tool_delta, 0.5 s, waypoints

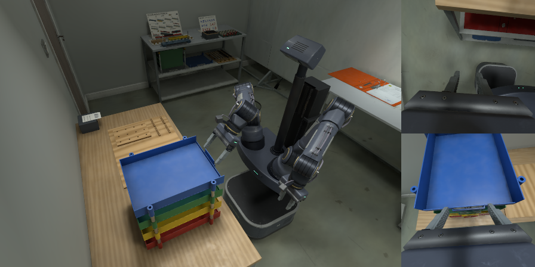R 52 682 669, -57 77 -28, -44 0 90, 93. L 371 873 558, -13 99 -6, -44 0 90, 40. Base. Camera 977, 0 65 76, 100 0 0

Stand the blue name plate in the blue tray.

R463500447500500500500 L500500500 B500500500
